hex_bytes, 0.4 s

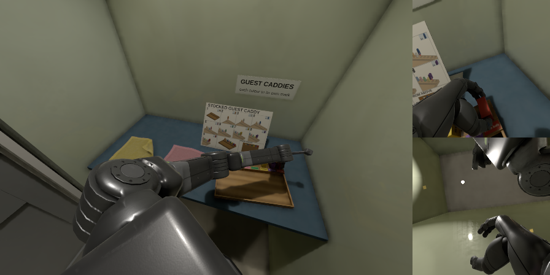R 362 246 -108, 68 -55 48, -54 -82 -17, 50, tips 15 14 124, 24 79 125, 6 80 125, -10 40 66, -22 39 59. L 416 622 473, 33 94 -5, -16 1 -99, 43, tips 15 -15 124, 24 -74 126, 7 -74 125, -10 -43 56, -22 -42 51. Base. Head 48 43. Camera 689, 0 68 74, 100 0 0

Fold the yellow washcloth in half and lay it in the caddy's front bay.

8008008008008008007A180080080080080080080080080080080080080080080080A8027CE8008008005A17FF8788018017728018027698028047FA8377F77F681D800800800800800
